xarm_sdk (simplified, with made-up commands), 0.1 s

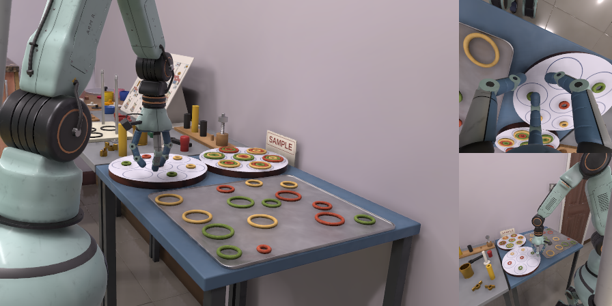R 292 178 67, 0 1 -100, 30 95 1, 36, tips 0 -26 147, 23 13 147, -23 13 147. Base. Camera -294 -832 419, 62 74 -26, 78 -63 5
arm.set_servo_cartesian([291.6, 178.5, 67.3, 179.6, -0.4, 162.4])
arm.set_gripper_position(217)
arm.move_thumb(0.0, -26.1, 146.5)
arm.move_index(22.9, 13.1, 146.9)
arm.move_middle(-22.5, 12.9, 146.7)
base.move(0.0, 0.0, 0.0)

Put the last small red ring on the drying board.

arm.set_servo_cartesian([290.9, 124.6, 66.8, 180.0, -0.3, 157.1])
arm.set_gripper_position(221)
arm.move_thumb(0.0, -25.4, 146.4)
arm.move_index(22.3, 12.5, 146.8)
arm.move_middle(-23.0, 13.0, 146.8)
